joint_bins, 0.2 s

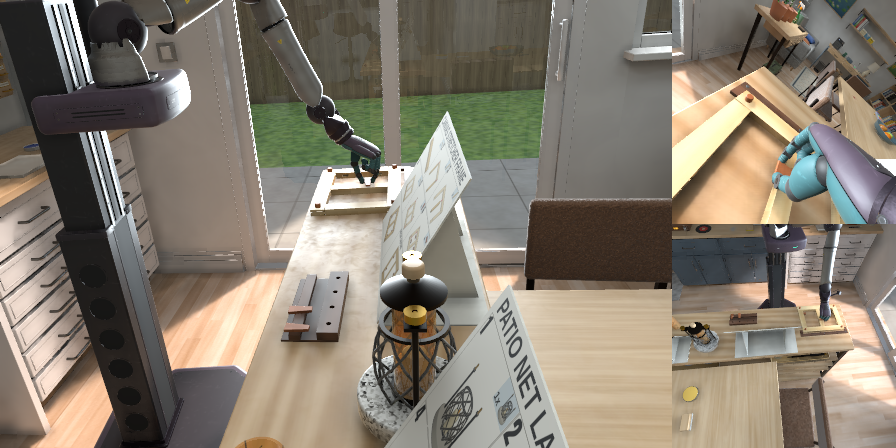R joints -43 78 -17 85 44 -13 1, 571 239 29, 0 0 -100, 100 -5 0, 5, tips 15 32 124, 16 60 125, 7 44 66, -10 41 58, -21 40 52. Torso joints 916. Base. Camera 518 -1178 552, -3 91 -42, 100 0 -7

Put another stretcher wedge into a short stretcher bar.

127 125 127 130 128 129 128 0 128 128 128 128 128 128 128 128 127 128 128 127 128 129 128 128 128 128 128
